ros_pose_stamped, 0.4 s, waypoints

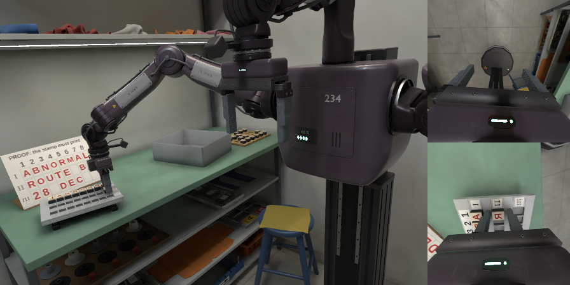R 440 -646 65, -1 3 -100, 13 99 3, 38. L 374 8 344, 0 0 -100, 0 -100 0, 110. Base. Camera 750 336 469, -62 -74 -27, -75 66 -8
right_pose: {position: {x: 0.4404, y: -0.6458, z: 0.0647}, orientation: {x: -0.065, y: -0.998, z: -0.014, w: 0.004}}
right_gripper: {position: 0.0377}
left_pose: {position: {x: 0.3739, y: 0.0076, z: 0.3445}, orientation: {x: -1.000, y: 0.000, z: 0.001, w: 0.000}}
left_gripper: {position: 0.1100}
base: {forward: 0.0000, left: 0.0000, turn_left: 0.000}

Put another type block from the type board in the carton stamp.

right_pose: {position: {x: 0.4337, y: -0.6521, z: 0.1047}, orientation: {x: -0.065, y: -0.998, z: -0.015, w: 0.004}}
left_pose: {position: {x: 0.3744, y: 0.0072, z: 0.3441}, orientation: {x: -1.000, y: 0.000, z: 0.001, w: 0.001}}
base: {forward: 0.0000, left: 0.0001, turn_left: 0.000}
